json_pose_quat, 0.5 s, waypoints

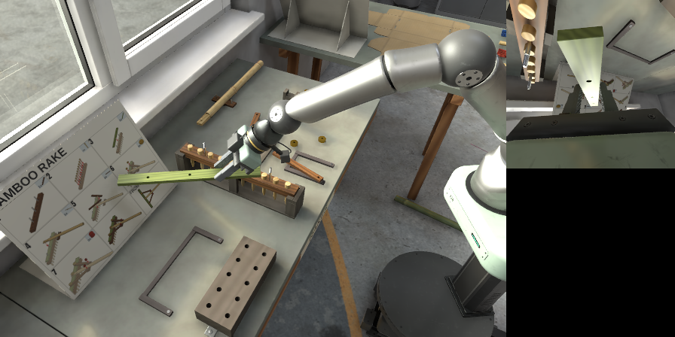R 770 -63 162, 70 0 -72, 0 100 0, 30. Camera 743 625 878, -6 -69 -72, -100 8 0
{"arm": {"position": [0.770, -0.063, 0.162], "rotation": [0.375, -0.001, 0.927, 0.000], "gripper": 0.030}}

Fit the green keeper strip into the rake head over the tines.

{"arm": {"position": [0.668, -0.103, 0.164], "rotation": [0.362, 0.230, 0.898, -0.095], "gripper": 0.000}}
